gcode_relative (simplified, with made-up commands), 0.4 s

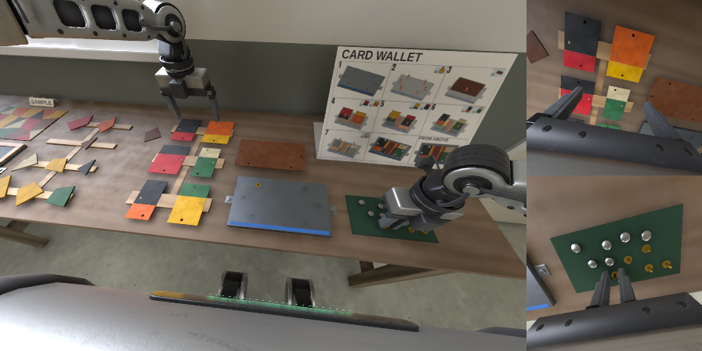R 297 -282 23, 0 0 -100, -2 -100 0, 15. L 532 240 124, 0 0 -100, -1 -100 0, 106. Base. Head 5 54. Camera 113 7 434, 59 6 -81, 10 -100 0

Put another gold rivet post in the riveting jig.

T1 G91 G1 X0.0 Y0.0 Z0.0 A0.0 B0.0 C0.0 S0.3
